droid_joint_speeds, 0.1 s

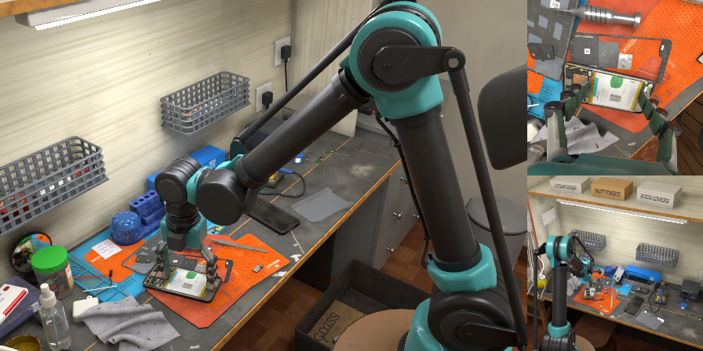R joints -59 25 140 -1 89 85, 497 426 26, 2 0 -100, -44 -90 -1, 92. Camera -313 411 795, 83 -15 -53, -16 -99 2

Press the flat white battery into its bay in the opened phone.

[0.00, -0.05, -0.06, 0.00, 0.00, 0.00, 0.13]
